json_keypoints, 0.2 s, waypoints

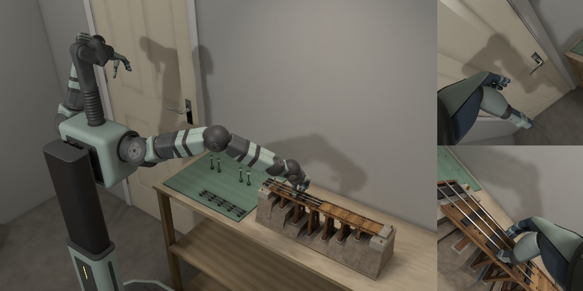R 426 -660 1025, 2 4 -100, 100 -6 1, 31, tips 13 16 104, 20 60 105, 5 60 105, -9 36 47. L 482 326 1309, 0 0 -100, -100 0 0, 81, tips 13 10 103, 18 -89 104, 3 -89 105, -11 -90 102. Base. Camera -820 -1270 2092, 67 53 -52, 59 -80 -6
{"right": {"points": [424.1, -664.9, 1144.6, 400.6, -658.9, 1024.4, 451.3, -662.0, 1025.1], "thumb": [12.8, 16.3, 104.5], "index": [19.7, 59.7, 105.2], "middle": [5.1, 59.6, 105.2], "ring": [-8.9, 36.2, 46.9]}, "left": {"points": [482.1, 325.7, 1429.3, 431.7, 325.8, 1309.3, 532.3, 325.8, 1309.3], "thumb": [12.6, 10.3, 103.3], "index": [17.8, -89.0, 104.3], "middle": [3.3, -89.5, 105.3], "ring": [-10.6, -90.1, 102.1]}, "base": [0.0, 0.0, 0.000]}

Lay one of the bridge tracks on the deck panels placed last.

{"right": {"points": [424.0, -664.7, 1143.6, 407.8, -659.0, 1023.4, 443.8, -661.2, 1023.9], "thumb": [11.8, 16.3, 104.5], "index": [19.7, 59.7, 106.2], "middle": [5.1, 58.6, 105.2], "ring": [-8.9, 35.2, 46.9]}, "left": {"points": [482.3, 325.6, 1429.3, 431.9, 325.6, 1309.4, 532.5, 325.6, 1309.3]}, "base": [0.0, 0.1, 0.000]}
